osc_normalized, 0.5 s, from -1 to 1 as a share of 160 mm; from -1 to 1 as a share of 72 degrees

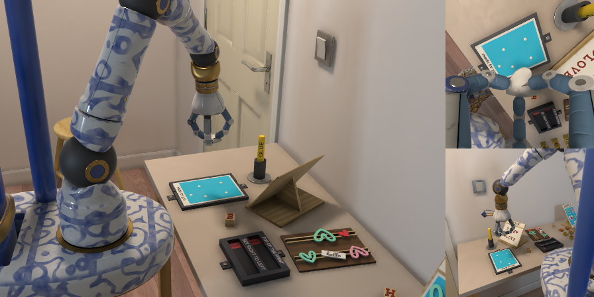R 356 311 171, 9 3 -100, 72 -69 4, 29, tips 0 -24 132, 19 10 133, -19 10 133. Camera 160 -940 770, 16 88 -44, 99 -17 3

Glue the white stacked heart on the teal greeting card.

[-0.121, 0.170, -0.665, -0.028, 0.055, -0.078, 0.81, 0.000, 0.000, 0.000, 0.000, 0.000, 0.000, 0.000, 0.000, 0.000]
